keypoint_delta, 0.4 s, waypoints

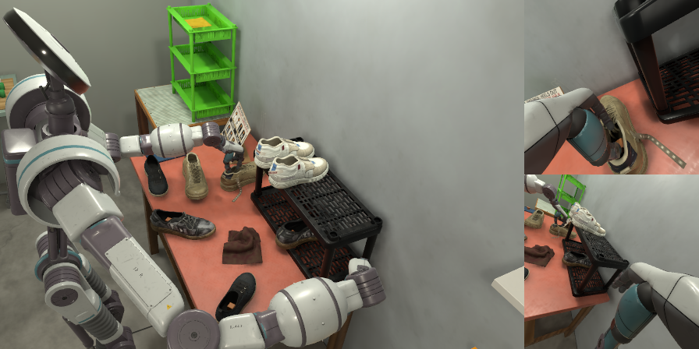R 347 1097 886, 5 98 17, 30 -18 94, 119, tips 21 -12 152, 30 128 154, 6 128 155. L -49 1290 1735, 1 100 0, -74 0 -67, 16, tips 21 -32 153, 23 -82 155, 9 -54 83. Base. Camera 1399, 4 61 79, 100 -7 0

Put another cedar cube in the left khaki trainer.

Rt500500500m500500500 L499476500502501503496501497t500499500i500499500m500501508 B500500500
